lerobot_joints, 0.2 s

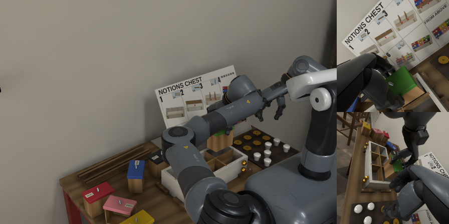R joints 12 82 9 110 112 -81 -35, 496 -351 209, 0 2 -100, 48 88 2, 43, tips 17 17 124, 26 77 125, 6 77 124, -13 40 67. L joints 91 7 -71 74 55 -93 87, 576 -189 173, -9 5 -100, -99 -10 8, 52, tips 17 -11 124, 27 -80 125, 6 -80 125, -13 -42 59. Torso joints 585. Base. Camera -333 623 936, 73 -47 -50, -54 -84 0
{"right_j1.pos": 11.7, "right_j2.pos": 81.9, "right_j3.pos": 8.6, "right_j4.pos": 110.2, "right_j5.pos": 112.4, "right_j6.pos": -80.6, "right_j7.pos": -35.0, "right_grip.pos": 45, "right_thumb_x.pos": 17.0, "right_thumb_y.pos": 17.0, "right_thumb_z.pos": 123.5, "right_index_x.pos": 26.2, "right_index_y.pos": 76.5, "right_index_z.pos": 124.6, "right_middle_x.pos": 5.6, "right_middle_y.pos": 76.6, "right_middle_z.pos": 124.5, "right_ring_x.pos": -13.1, "right_ring_y.pos": 40.3, "right_ring_z.pos": 66.9, "left_j1.pos": 90.6, "left_j2.pos": 7.2, "left_j3.pos": -71.1, "left_j4.pos": 74.3, "left_j5.pos": 54.8, "left_j6.pos": -93.2, "left_j7.pos": 87.1, "left_grip.pos": 54, "left_thumb_x.pos": 16.8, "left_thumb_y.pos": -11.4, "left_thumb_z.pos": 123.6, "left_index_x.pos": 26.6, "left_index_y.pos": -80.2, "left_index_z.pos": 125.0, "left_middle_x.pos": 5.6, "left_middle_y.pos": -80.2, "left_middle_z.pos": 124.8, "left_ring_x.pos": -13.4, "left_ring_y.pos": -41.6, "left_ring_z.pos": 58.7, "t1.pos": 584.9, "forward.pos": 0.0, "left.pos": 0.0, "turn_left.pos": 0.0}

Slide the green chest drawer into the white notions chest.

{"right_j1.pos": 11.7, "right_j2.pos": 81.9, "right_j3.pos": 8.6, "right_j4.pos": 110.3, "right_j5.pos": 112.4, "right_j6.pos": -80.6, "right_j7.pos": -34.9, "right_grip.pos": 45, "right_thumb_x.pos": 16.6, "right_thumb_y.pos": 16.5, "right_thumb_z.pos": 123.5, "right_index_x.pos": 26.2, "right_index_y.pos": 76.7, "right_index_z.pos": 124.6, "right_middle_x.pos": 5.6, "right_middle_y.pos": 76.4, "right_middle_z.pos": 124.5, "right_ring_x.pos": -13.1, "right_ring_y.pos": 40.3, "right_ring_z.pos": 66.3, "left_j1.pos": 90.3, "left_j2.pos": 7.1, "left_j3.pos": -71.2, "left_j4.pos": 74.3, "left_j5.pos": 54.7, "left_j6.pos": -92.9, "left_j7.pos": 87.1, "left_grip.pos": 39, "left_thumb_x.pos": 17.5, "left_thumb_y.pos": -18.4, "left_thumb_z.pos": 123.2, "left_index_x.pos": 26.5, "left_index_y.pos": -76.8, "left_index_z.pos": 124.8, "left_middle_x.pos": 5.6, "left_middle_y.pos": -77.0, "left_middle_z.pos": 124.3, "left_ring_x.pos": -13.3, "left_ring_y.pos": -41.6, "left_ring_z.pos": 58.6, "t1.pos": 584.9, "forward.pos": 0.0, "left.pos": 0.0, "turn_left.pos": 0.0}
